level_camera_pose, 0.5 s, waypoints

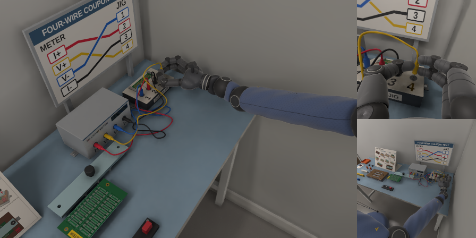R -69 682 906, -90 0 43, 42 -11 90, 5, tips 0 -15 158, 15 12 159, -15 13 160. Base. Camera 759, 0 73 68, 100 0 0
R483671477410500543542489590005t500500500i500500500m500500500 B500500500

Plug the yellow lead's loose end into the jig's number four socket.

R483672476410500543543489590000t500505498i500496498m500495498
